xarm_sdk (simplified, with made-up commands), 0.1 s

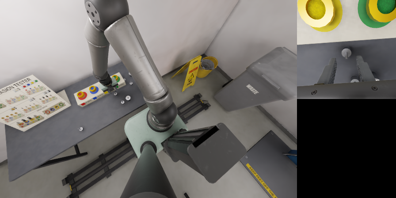R 410 168 71, 0 0 -100, 0 -100 0, 40. Base. Camera -20 120 755, 31 -20 -93, -53 -85 0
arm.set_servo_cartesian([410.5, 167.6, 70.8, -179.7, 0.1, 0.3])
arm.set_gripper_position(309)
base.move(0.0, 0.0, 0.0)

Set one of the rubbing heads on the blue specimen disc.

arm.set_servo_cartesian([410.4, 167.7, 65.9, -179.7, 0.1, 0.2])
base.move(0.0, 0.1, 0.0)
